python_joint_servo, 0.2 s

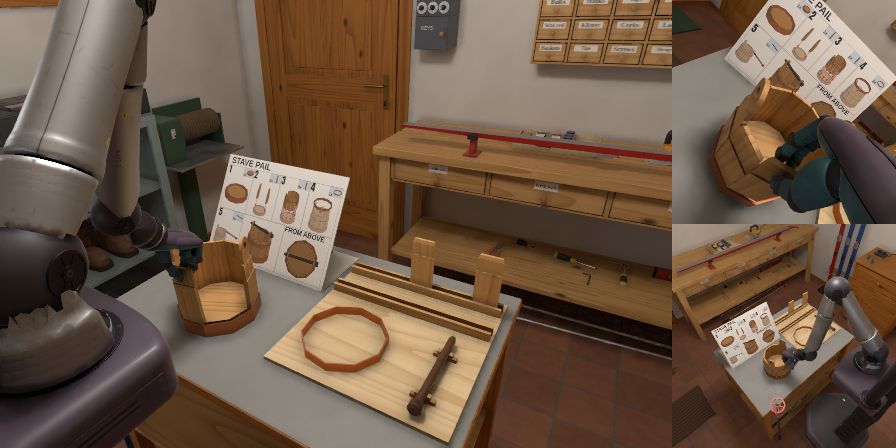R joints -20 43 25 129 51 -43 -28, 394 238 161, 5 3 -100, 99 13 5, 4, tips 15 38 124, 24 56 125, 6 57 125, -10 43 56, -22 41 51. Torso joints 842. Base. Camera -78 -475 669, 74 49 -46, 54 -84 -3
arm.servo_j([-0.357, 0.757, 0.430, 2.249, 0.882, -0.747, -0.483])
arm.gripper.move(0.004)
arm.move_thumb(0.015, 0.038, 0.124)
arm.move_index(0.024, 0.056, 0.125)
arm.move_middle(0.006, 0.057, 0.125)
arm.move_ring(-0.010, 0.043, 0.056)
arm.move_little(-0.022, 0.041, 0.051)
torso.move(0.842)
base.move(0.000, 0.000, 0.000)

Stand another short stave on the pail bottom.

arm.servo_j([-0.342, 0.782, 0.438, 2.239, 0.872, -0.753, -0.487])
arm.gripper.move(0.000)
arm.move_thumb(0.016, 0.056, 0.117)
arm.move_index(0.021, 0.047, 0.122)
arm.move_middle(0.006, 0.049, 0.120)
arm.move_ring(-0.011, 0.042, 0.056)
arm.move_little(-0.021, 0.041, 0.052)
